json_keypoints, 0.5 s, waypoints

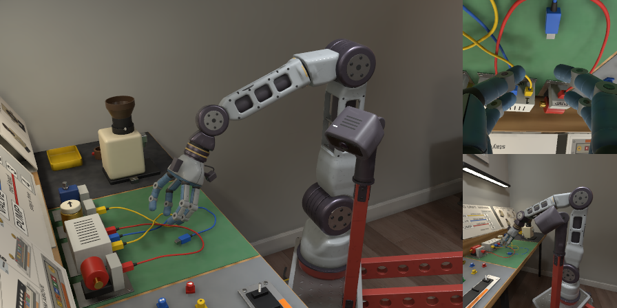R 689 291 87, 35 45 -83, -80 60 -1, 32, tips 18 -24 147, 18 24 146, -18 39 146, -18 -39 147. Base. Camera 317 1211 698, 20 -88 -42, -98 -22 -1
{"arm": {"points": [647.5, 237.2, 185.9, 709.6, 275.5, 87.2, 668.1, 306.4, 86.6], "thumb": [18.1, -23.8, 146.8], "index": [18.4, 24.0, 146.2], "middle": [-18.4, 38.6, 146.5], "ring": [-18.4, -38.7, 146.6]}, "base": [0.0, 0.0, 0.000]}

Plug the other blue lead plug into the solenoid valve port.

{"arm": {"points": [615.6, 201.1, 168.7, 665.4, 249.5, 69.2, 634.9, 267.9, 69.3], "thumb": [18.1, -19.5, 145.1], "index": [18.4, 16.8, 144.6], "middle": [-18.4, 22.3, 145.0], "ring": [-18.4, -23.1, 145.0]}, "base": [-0.2, 0.2, 0.000]}
